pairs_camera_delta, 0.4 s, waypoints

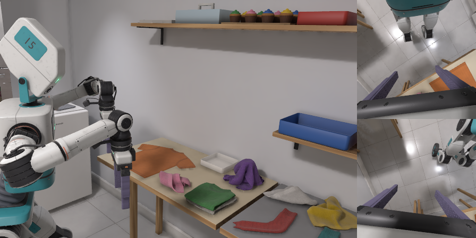R -192 253 1005, -4 96 28, -35 -28 90, 128. L -322 116 1351, -4 96 28, -35 -28 90, 128. Base. Camera 1514, 4 -96 -28

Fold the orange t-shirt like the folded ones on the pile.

R: position x=+1 y=+0 z=+1 rotation rx=-0.1 ry=+0.0 rz=+0.1 | L: position x=+1 y=+0 z=+1 rotation rx=-0.1 ry=+0.0 rz=+0.0 | base forward=+64 left=+0 turn_left=+0.1
